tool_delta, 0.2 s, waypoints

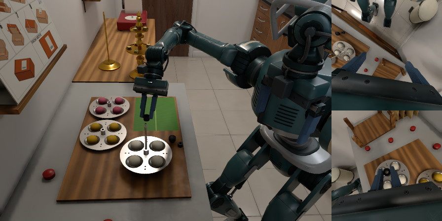R -49 508 685, -13 74 -66, -98 0 20, 20. L 264 338 444, 0 100 0, 44 0 -90, 110. Base. Camera 729, 2 58 81, 100 -3 0

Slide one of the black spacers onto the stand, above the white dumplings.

R507502508500501500481 L500500500 B500500500
